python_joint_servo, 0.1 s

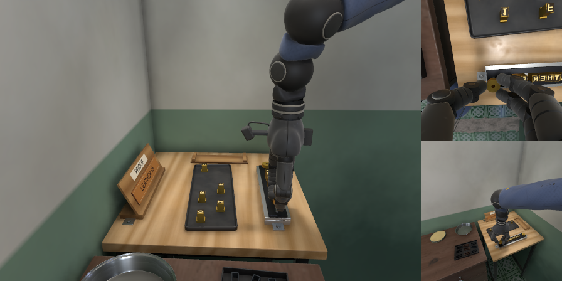R joints 124 32 -127 109 -64 21 -133, 740 -183 64, 0 1 -100, 44 -90 -1, 15, tips 0 -20 176, 15 18 178, -15 18 178. Torso joints 568. Base. Camera 530 341 406, 56 -75 -36, -80 -60 -1
arm.servo_j([2.158, 0.561, -2.212, 1.906, -1.121, 0.360, -2.328])
arm.gripper.move(0.015)
arm.move_thumb(0.000, -0.020, 0.176)
arm.move_index(0.015, 0.018, 0.178)
arm.move_middle(-0.015, 0.018, 0.178)
torso.move(0.568)
base.move(0.000, 0.000, 0.000)

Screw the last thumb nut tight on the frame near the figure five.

arm.servo_j([2.151, 0.557, -2.213, 1.896, -1.118, 0.357, -2.332])
arm.gripper.move(0.001)
arm.move_thumb(0.000, -0.012, 0.173)
arm.move_index(0.015, 0.012, 0.176)
arm.move_middle(-0.015, 0.012, 0.176)
